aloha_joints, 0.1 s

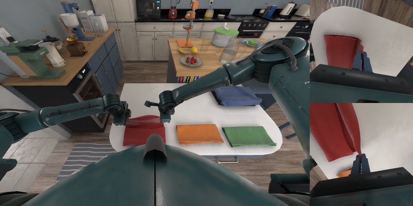R joints 97 15 -126 105 -111 55 8, 438 -47 905, 27 1 -96, 96 1 27, 4. L joints 57 46 -81 116 49 -81 -19, 422 162 903, 26 -1 -97, 97 0 26, 4. Torso joints 476. Base. Head 0 49. Camera 107 0 1401, 66 0 -75, 0 -100 0
[0.997, 0.798, -1.407, 2.027, 0.857, -1.417, -0.338, 0.04, 1.695, 0.265, -2.202, 1.827, -1.934, 0.966, 0.144, 0.04, 0.476, 0.000, 0.000, 0.000, 0.001, 0.852]

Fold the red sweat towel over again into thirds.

[0.955, 0.834, -1.432, 2.134, 0.740, -1.420, -0.255, 0.00, 1.691, 0.259, -2.223, 1.935, -2.084, 1.013, 0.316, 0.00, 0.476, 0.000, 0.000, 0.000, 0.001, 0.851]
